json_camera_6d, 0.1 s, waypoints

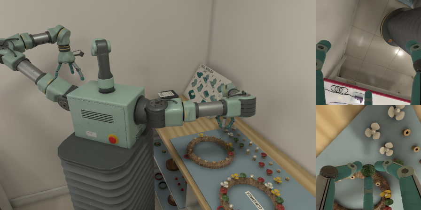R 391 132 1321, 2 88 48, 61 37 -70, 27, tips 0 -22 146, 19 11 146, -19 11 146. L -504 -164 1279, 1 88 47, 94 15 -30, 142, tips 0 82 147, 71 -41 147, -71 -41 147. Base. Camera 1657, -1 -88 -48
{"right": {"position": [0.391, 0.132, 1.321], "rotation": [0.791, -0.302, 0.531, 0.611, 0.367, -0.701], "gripper": 0.027, "thumb": [0.000, -0.022, 0.146], "index": [0.019, 0.011, 0.146], "middle": [-0.019, 0.011, 0.146]}, "left": {"position": [-0.504, -0.164, 1.279], "rotation": [0.339, -0.449, 0.827, 0.941, 0.153, -0.303], "gripper": 0.142, "thumb": [0.000, 0.082, 0.147], "index": [0.071, -0.041, 0.147], "middle": [-0.071, -0.041, 0.147]}, "base": [0.000, 0.000, 0.000]}

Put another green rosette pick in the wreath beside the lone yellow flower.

{"right": {"position": [0.310, 0.141, 1.306], "rotation": [0.798, -0.295, 0.525, 0.602, 0.372, -0.707], "gripper": 0.013, "thumb": [0.000, -0.016, 0.144], "index": [0.012, 0.007, 0.143], "middle": [-0.012, 0.007, 0.144]}, "left": {"position": [-0.504, -0.164, 1.279], "rotation": [0.339, -0.450, 0.826, 0.941, 0.153, -0.303], "gripper": 0.142, "thumb": [0.000, 0.082, 0.147], "index": [0.071, -0.041, 0.147], "middle": [-0.071, -0.041, 0.147]}, "base": [0.000, 0.000, 0.001]}
